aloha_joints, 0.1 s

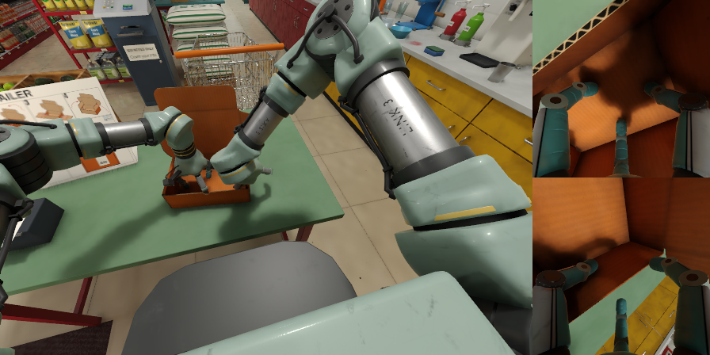R joints 112 2 -137 113 -141 79 -31, 525 -79 64, 57 -23 -79, 45 -71 54, 82, tips 0 -46 147, 46 26 146, -42 24 147. L joints 91 20 -109 82 -111 85 117, 548 97 17, 0 -1 -100, 16 99 -1, 74, tips 0 45 146, 39 -23 146, -38 -22 146. Torso joints 318. Base. Camera 94 -18 549, 62 -16 -77, -25 -97 0
[1.584, 0.352, -1.895, 1.424, -1.929, 1.481, 2.038, 0.52, 0.000, 0.045, 0.146, 0.039, -0.023, 0.146, -0.038, -0.022, 0.146, 1.954, 0.039, -2.388, 1.979, -2.456, 1.379, -0.538, 0.58, 0.000, -0.046, 0.147, 0.046, 0.026, 0.146, -0.042, 0.024, 0.147, 0.318, 0.000, 0.000, 0.000]

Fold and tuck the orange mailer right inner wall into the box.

[1.565, 0.353, -1.899, 1.417, -1.941, 1.463, 2.046, 0.51, 0.000, 0.048, 0.148, 0.035, -0.020, 0.147, -0.039, -0.023, 0.147, 1.926, 0.043, -2.402, 1.944, -2.431, 1.359, -0.568, 0.48, 0.000, -0.048, 0.147, 0.037, 0.020, 0.147, -0.042, 0.024, 0.147, 0.318, 0.000, 0.000, 0.000]
